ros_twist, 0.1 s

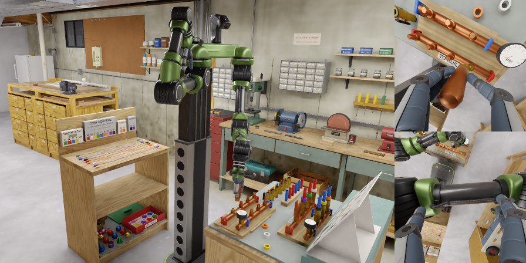R 143 -381 1643, 0 0 -100, 39 -92 0, 126, tips 0 -75 146, 12 74 147, -12 74 147. L 402 -262 1037, -8 23 -97, 34 -91 -24, 21, tips 0 20 145, 12 -18 146, -12 -19 146. Base. Camera 1115 -1465 1733, -61 74 -27, 77 64 3

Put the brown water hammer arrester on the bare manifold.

right_twist: {linear: {x: 0.000, y: 0.000, z: 0.000}, angular: {x: 0.00, y: 0.00, z: 0.00}}
right_gripper: {position: 0.126}
right_thumb: {thumb_x: 0.000, thumb_y: 0.000, thumb_z: 0.000}
right_index: {index_x: 0.000, index_y: 0.000, index_z: 0.000}
right_middle: {middle_x: 0.000, middle_y: 0.000, middle_z: 0.000}
left_twist: {linear: {x: -0.014, y: -0.030, z: -0.071}, angular: {x: 0.00, y: 0.00, z: 0.00}}
left_gripper: {position: 0.006}
left_thumb: {thumb_x: 0.000, thumb_y: 0.000, thumb_z: 0.000}
left_index: {index_x: 0.000, index_y: 0.000, index_z: 0.000}
left_middle: {middle_x: 0.000, middle_y: 0.000, middle_z: 0.000}
cmd_vel: {linear: {x: 0.000, y: 0.000}, angular: {z: 0.00}}
